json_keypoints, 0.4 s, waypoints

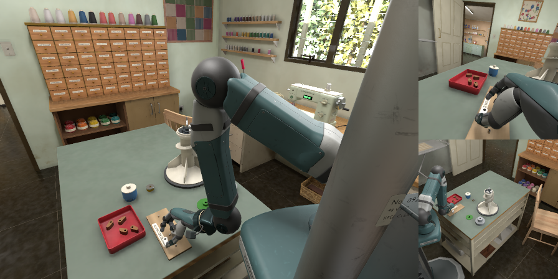R 294 376 47, -6 57 -82, 91 37 19, 23, tips 15 21 124, 15 73 125, 6 44 74. Base. Camera -176 328 635, 87 -16 -46, -17 -99 2
{"arm": {"points": [301.8, 307.4, 145.2, 275.0, 368.3, 43.1, 313.9, 384.1, 51.2], "thumb": [15.4, 20.6, 124.3], "index": [15.2, 73.1, 125.0], "middle": [6.4, 43.6, 73.7]}, "base": [0.0, 0.0, 0.000]}

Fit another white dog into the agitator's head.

{"arm": {"points": [267.9, 340.1, 162.0, 281.2, 361.1, 42.7, 303.4, 394.1, 58.6], "thumb": [15.4, 20.8, 124.3], "index": [15.1, 73.2, 124.9], "middle": [6.4, 43.6, 73.4]}}
